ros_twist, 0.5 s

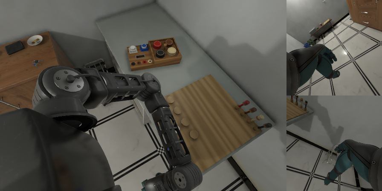R 368 -465 928, 0 0 -100, 100 0 0, 96, tips 15 -12 123, 21 106 124, 4 106 125, -13 107 122. L 191 -40 826, 1 0 -100, 98 18 1, 36, tips 15 -21 124, 24 -72 125, 6 -72 125, -10 -40 67. Base. Head 72 64. Camera 179 59 1501, 14 42 -90, 95 -31 0

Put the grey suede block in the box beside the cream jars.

right_twist: {linear: {x: 0.000, y: 0.000, z: 0.000}, angular: {x: 0.00, y: 0.00, z: 0.00}}
right_gripper: {position: 0.096}
right_thumb: {thumb_x: 0.000, thumb_y: 0.000, thumb_z: 0.000}
right_index: {index_x: 0.000, index_y: 0.000, index_z: 0.000}
right_middle: {middle_x: 0.000, middle_y: 0.000, middle_z: 0.000}
right_ring: {ring_x: 0.000, ring_y: 0.000, ring_z: 0.000}
left_twist: {linear: {x: 0.034, y: 0.001, z: 0.073}, angular: {x: 0.00, y: 0.00, z: 0.46}}
left_gripper: {position: 0.036}
left_thumb: {thumb_x: 0.000, thumb_y: 0.000, thumb_z: 0.000}
left_index: {index_x: 0.000, index_y: 0.000, index_z: 0.000}
left_middle: {middle_x: 0.000, middle_y: 0.000, middle_z: 0.000}
left_ring: {ring_x: 0.000, ring_y: 0.000, ring_z: 0.000}
cmd_vel: {linear: {x: 0.000, y: 0.000}, angular: {z: 0.000}}
head: {pan: 0.00, tilt: 0.00}
